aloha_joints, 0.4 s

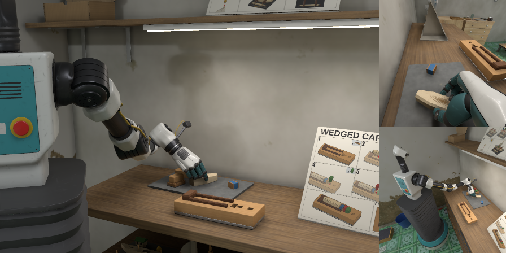R joints 43 19 35 -29 -97 157, 463 -569 836, 17 -48 -86, -94 -33 0, 16, tips 15 24 124, 15 67 125, 6 44 72, -9 40 64, -21 39 58. Torso joints 363. Base. Camera -1114 -220 1374, 96 -18 -21, -19 -98 -2
[0.758, 0.339, 0.616, -0.505, -1.689, 2.741, 0.17, 0.015, 0.024, 0.124, 0.015, 0.067, 0.125, 0.006, 0.044, 0.072, -0.009, 0.040, 0.064, -0.021, 0.039, 0.058, 0.363, 0.000, 0.000, 0.000]

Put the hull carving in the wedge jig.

[0.747, 0.346, 0.682, -0.502, -1.736, 2.710, 0.01, 0.016, 0.036, 0.121, 0.017, 0.056, 0.122, 0.006, 0.044, 0.068, -0.009, 0.040, 0.060, -0.020, 0.040, 0.055, 0.363, 0.000, 0.000, 0.000]
